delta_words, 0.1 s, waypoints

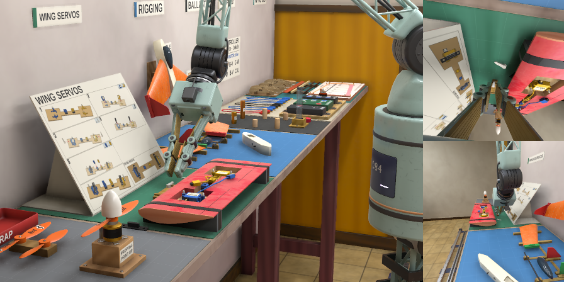R -90 453 1613, -25 71 -66, 94 0 -35, 14. Base. Camera 504, 0 23 97, 100 0 0

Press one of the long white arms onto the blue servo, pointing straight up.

R left 1 down 8 near 4 tipaway 0 B500500500
